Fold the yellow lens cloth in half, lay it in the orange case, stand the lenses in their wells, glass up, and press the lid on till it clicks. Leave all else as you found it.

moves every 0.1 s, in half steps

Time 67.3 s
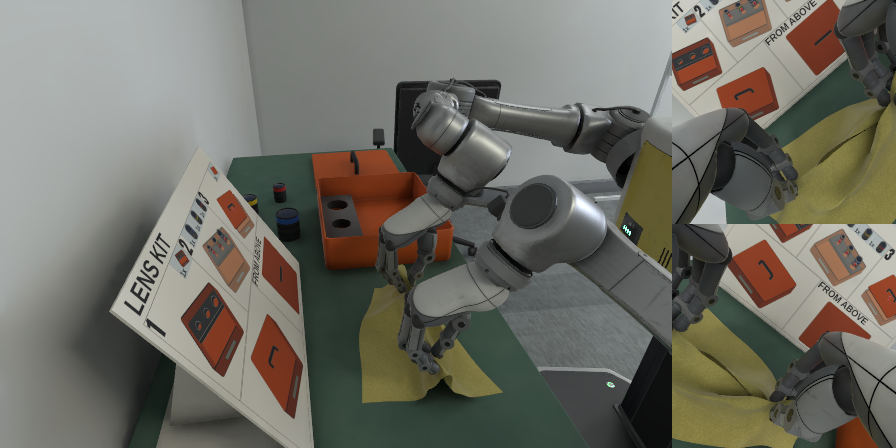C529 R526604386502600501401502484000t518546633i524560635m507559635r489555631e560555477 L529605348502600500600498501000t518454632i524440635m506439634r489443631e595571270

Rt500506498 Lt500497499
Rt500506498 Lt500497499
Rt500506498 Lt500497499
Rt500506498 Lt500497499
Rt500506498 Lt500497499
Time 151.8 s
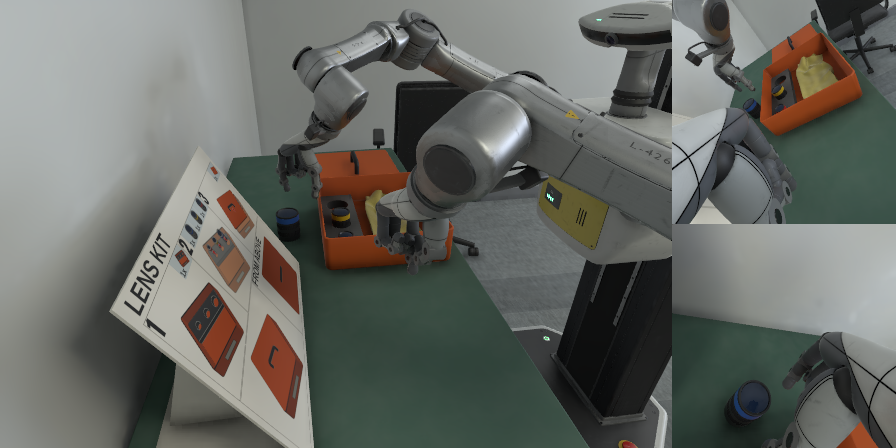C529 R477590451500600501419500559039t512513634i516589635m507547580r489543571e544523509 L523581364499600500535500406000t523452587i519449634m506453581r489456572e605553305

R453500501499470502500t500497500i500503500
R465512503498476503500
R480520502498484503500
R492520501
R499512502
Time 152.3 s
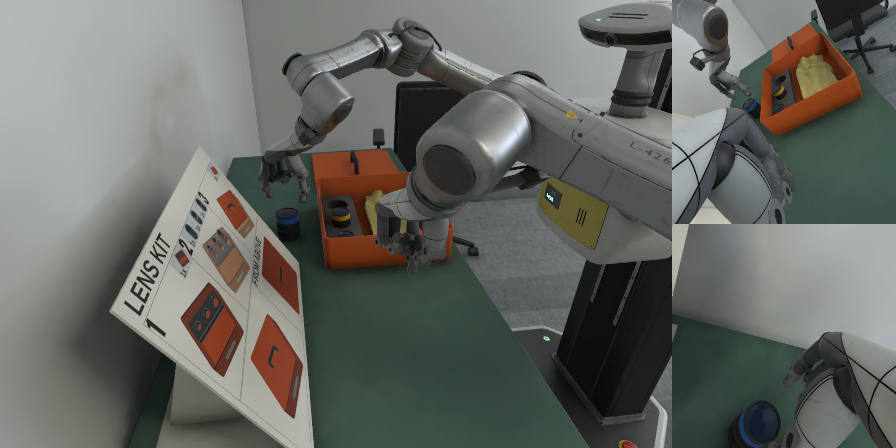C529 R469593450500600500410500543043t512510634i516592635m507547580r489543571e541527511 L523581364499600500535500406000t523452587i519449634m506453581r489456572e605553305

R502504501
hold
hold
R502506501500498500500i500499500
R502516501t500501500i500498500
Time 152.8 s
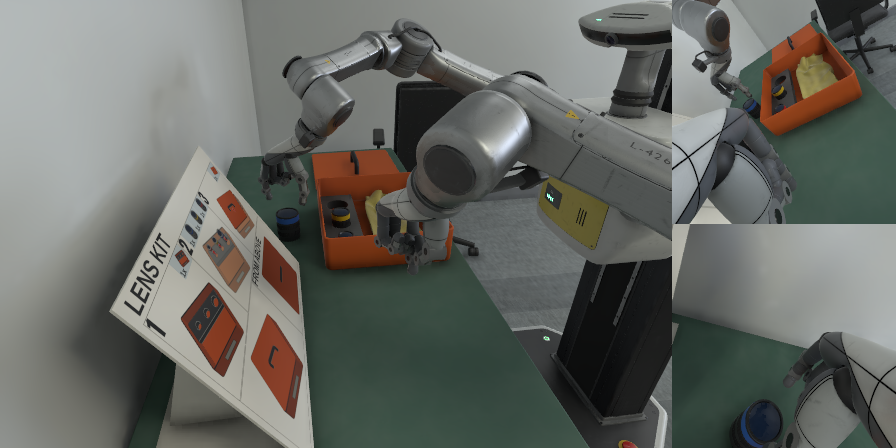C529 R469595450499600500409499542043t512510634i516591635m507547580r489543571e541528511 L523581364499600500535500406000t523452587i519449634m506453581r489456572e605553305

R502524501t500503500i500496500
R503530502498500499500t500507500i500492500m500500498r500500498
R503532502t500501500i500500501m500500501r500500501
R502528501i500502500m500500501r500500501
R502520501r500500501
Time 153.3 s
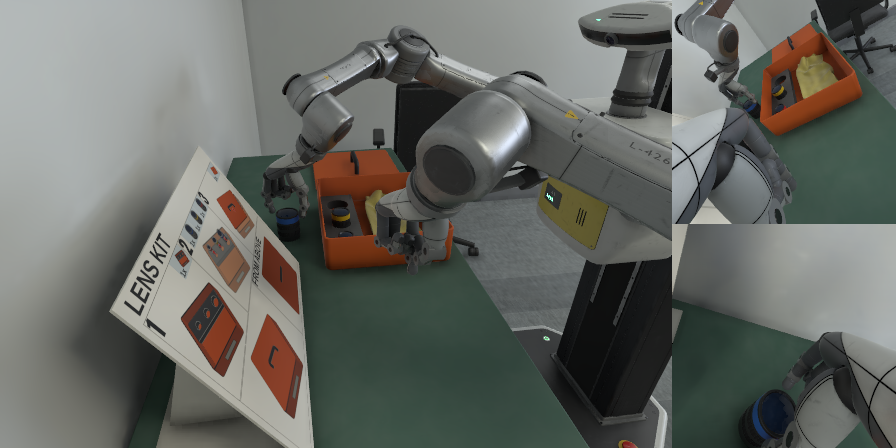C529 R469603450500600500409500542039t512513634i516589636m507547580r489543572e539531511 L523581364500600500535500406000t523452587i519449634m506453581r489456572e605553305

R503514502
R502508504
hold
hold
Rt500501500i500498500
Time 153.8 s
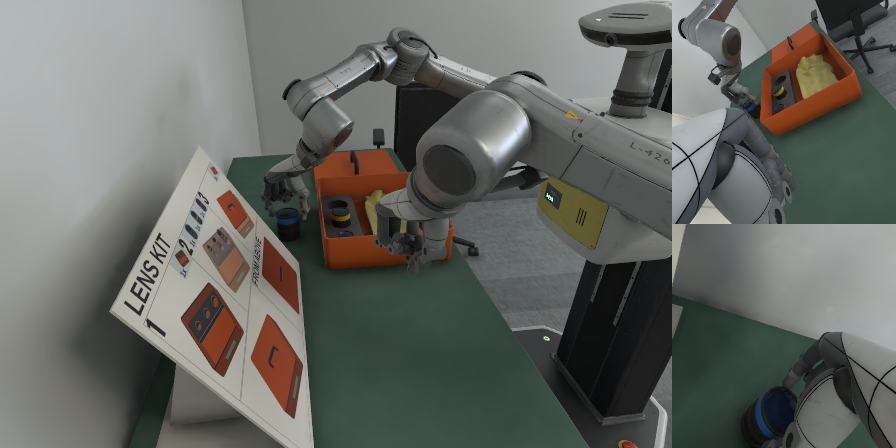C529 R469605450500600500409500542040t512512634i516589635m507547580r489543571e539533511 L523581364500600500535500406000t523452587i519449634m506453581r489456572e605553305

Rt501505500i500495500
Rt501504500i500495500
Ri500495500
Rt500502500i500495500
Ri500495500
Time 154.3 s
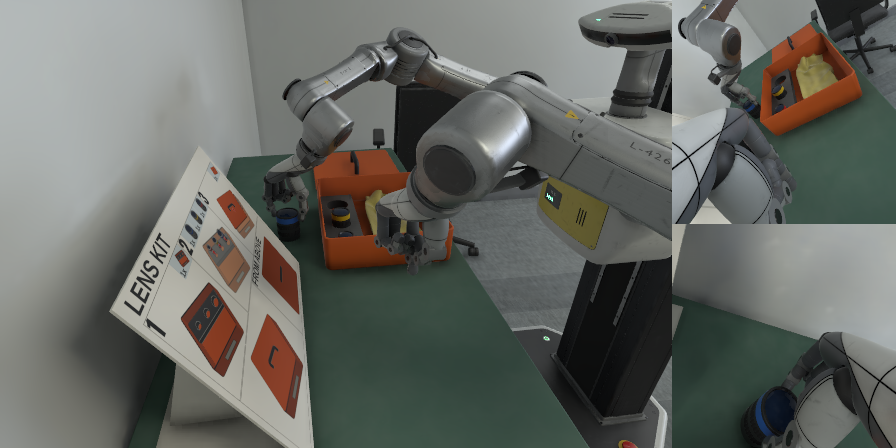C529 R469605450500600500409500542032t513516634i516583635m507547580r489543571e539532511 L523581364500600500535500406000t523452587i519449634m506453581r489456572e605553305

Ri500495500
Rt501503500i500501500
Rt500499500i500499500
Rt500504500i500494499m500500499r500500499
Rt500510499i501488498m500500496r500500497
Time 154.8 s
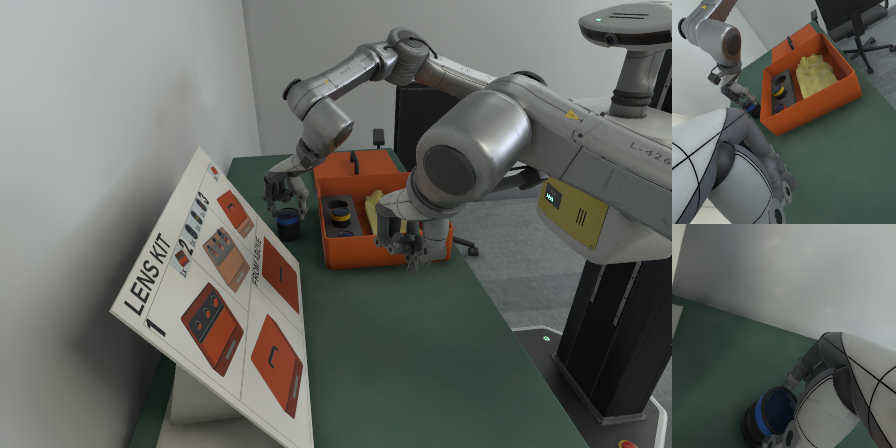C529 R469605450500600500409500542030t513517634i516581635m507547580r489543571e539532511 L523581364500600500535500406000t523452587i519449634m506453581r489456572e605553305

Rt501514498i502485497
Rt501513498m500500496r500500497
Rt501514498i502485497m500500497r500500497
Rt501514498m500500497r500500497
Rt501514498m500500497r500500497
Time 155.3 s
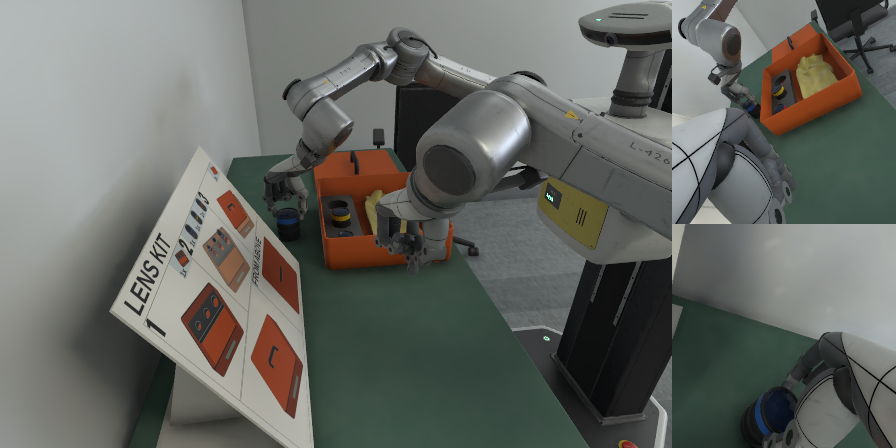C529 R469605450500600500409500542029t513519634i517580635m507547574r489543566e539533511 L523581364500600500535500406000t523452587i519449634m506453581r489456572e605553305

Rt501514498m500500497r500501497
R502496501t501514498m500500497r500501497
R502482501t501514498m500500497r500501497e503492492
R503466502t501514498m500500497
R503442502t501514498m500501497r500501498
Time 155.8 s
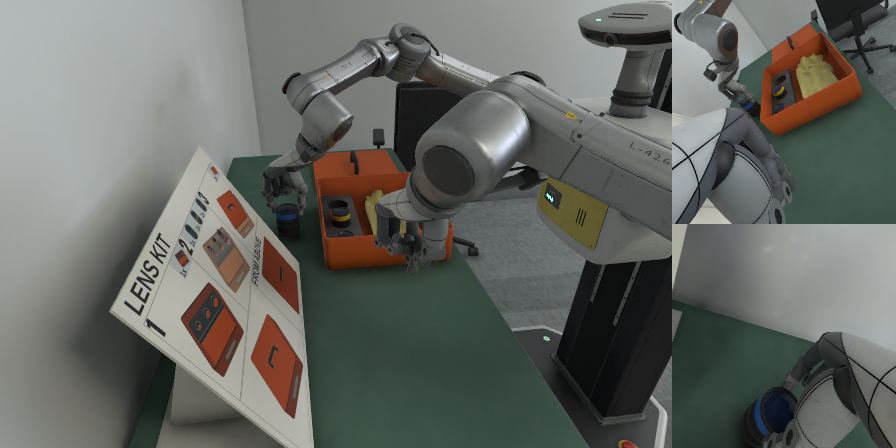C529 R469600450500600500409500542029t513518634i517579635m507547569r489545562e540530511 L523581364500600500535500406000t523452587i519449634m506453581r489456572e605553305

R504426501t501514498
R509422502500502500500t501514498m500501499r500502499
R517428504500506500500t501514498i501486498
R536446506500514500500t501515498
R554462510500522500500t501515498
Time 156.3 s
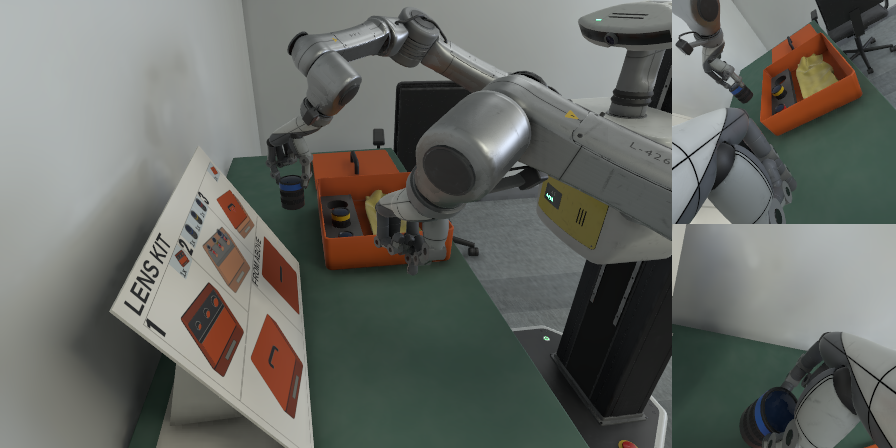C529 R474584451500600499412500548029t513518634i517579636m507548568r489547560e544522512 L523581364500600500535500406000t523452587i519449634m506453581r489456572e605553305

R570480512501530498500t501514498
R577492518501536498500t501514498
R571498533501538498500
R560498550501538498500
R546498567501538498500
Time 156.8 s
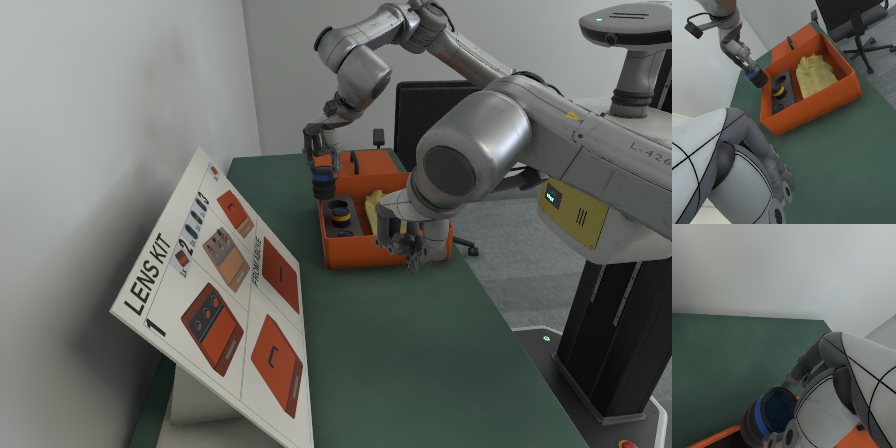C529 R491582459499600500432500574029t513519634i517579636m507548568r489547560e549515515 L523581364500600500535500406000t523452587i519449634m506453581r489456572e605553305

R536500577501538498500e511490534
R527506575501534498500e509496533
R522512566501530498500e503502528
R515522545501520498500
R509532527501512498500
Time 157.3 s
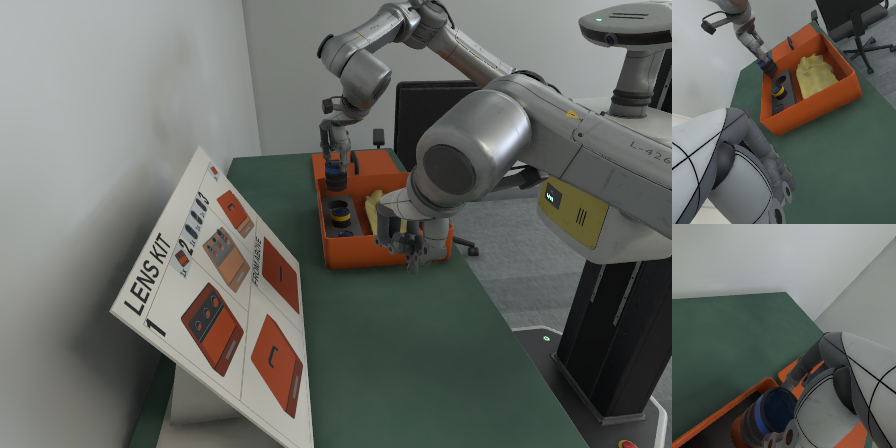C529 R497586474499600500453500588029t513519634i517579636m507548568r489547560e551514524 L523581364499600500535500406000t523452587i519449634m506453581r489456572e605553305

R504540514
R502540507
R502532504
R503522502
hold
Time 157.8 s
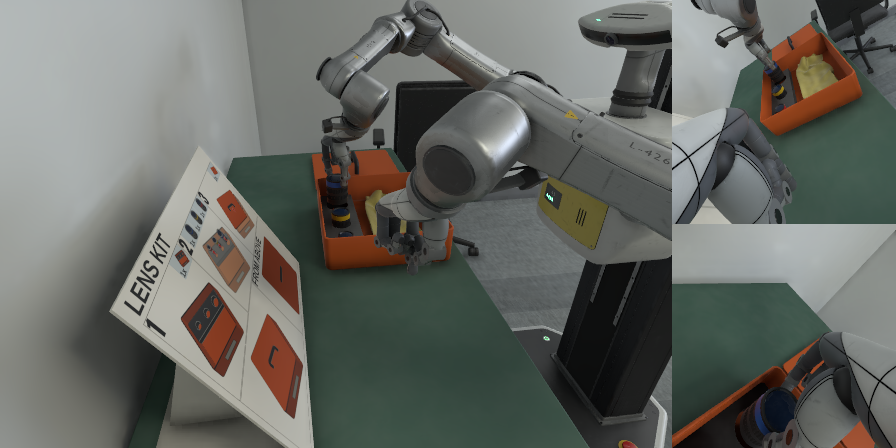C529 R497595475500600500454500589029t513519634i517579636m507548568r489547560e549518525 L523581364500600500535500406000t523452587i519449634m506453581r489456572e605553305

hold
R502498501
R502498501
hold
R500500503
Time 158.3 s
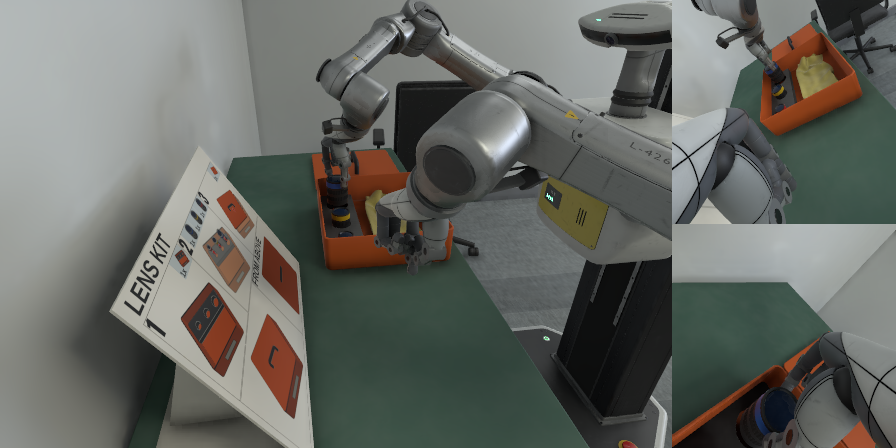C529 R497595475500600500454500589029t513519634i517579636m507548568r489547560e548518524 L523581364500600500535500406000t523452587i519449634m506453581r489456572e605553305

R500504503
R500506503
R502506501
R502506501
R502504501
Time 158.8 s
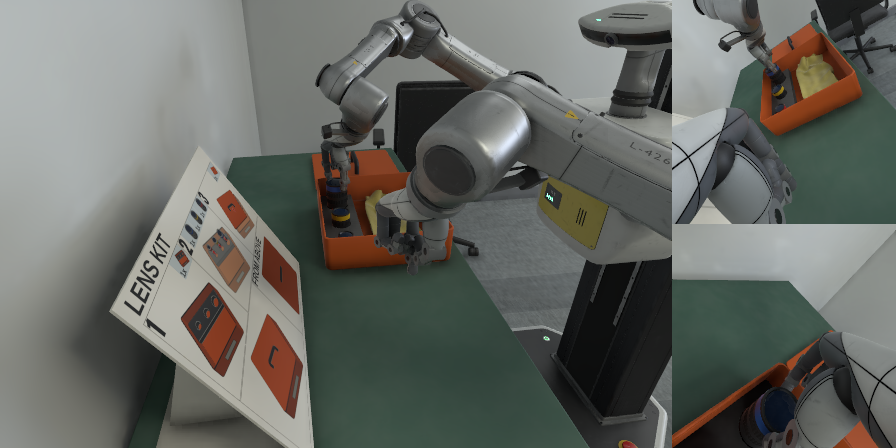C529 R497597475500600500454500589029t513519634i517579636m507548568r489547560e548519524 L523581364500600500535500406000t523452587i519449634m506453581r489456572e605553305

R502502501
R503502502
R503506502
R500508503
R500508503
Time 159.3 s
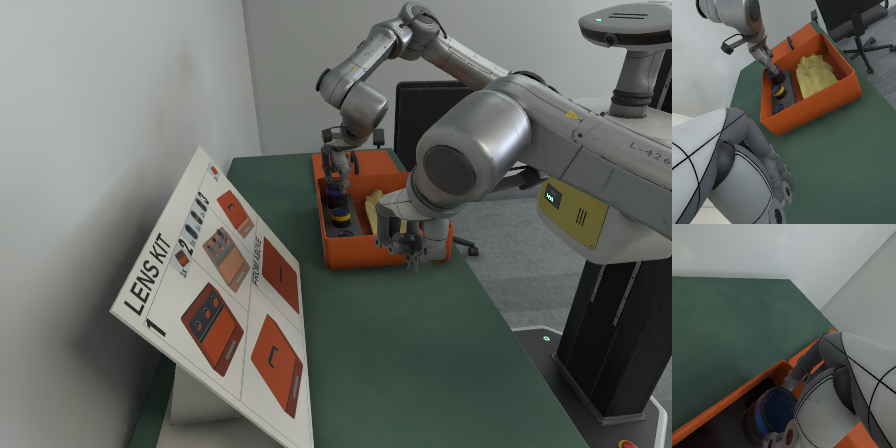C529 R496600475500600500454500589029t513519634i517579636m507548568r489547560e547520524 L523581364500600500535500406000t523452587i519449634m506453581r489456572e605553305

R502508501
R503510502
R503510502
R503508502
R502506501
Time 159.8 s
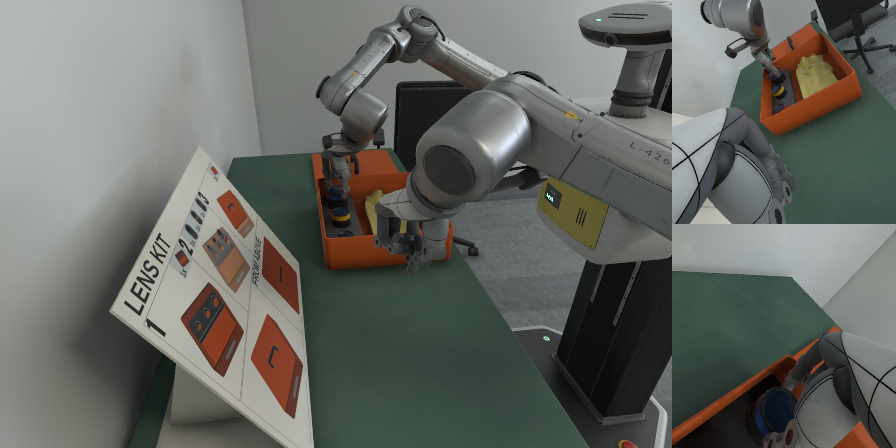C529 R497603475500600500454500589029t513519634i517579636m507548568r489547560e546522524 L523581364500600500535500406000t523452587i519449634m506453581r489456572e605553305

R502504501
hold
hold
Rt501507499i500493499
Rt500499500i500499500
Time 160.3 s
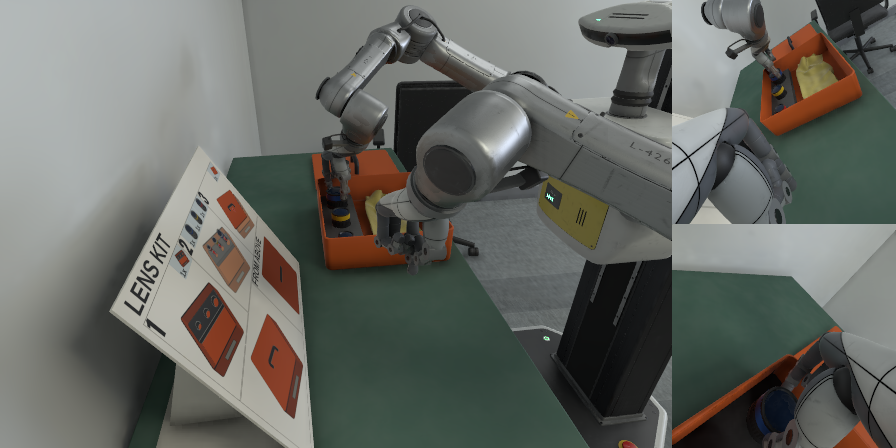C529 R497603475500600500454500589030t513518634i516580636m507548568r489547560e546522524 L523581364500600500535500406000t523452587i519449634m506453581r489456572e605553305

Ri500501500
hold
Rt500499500i500501500
Ri500501500
Rt499495500i500505500m500500501
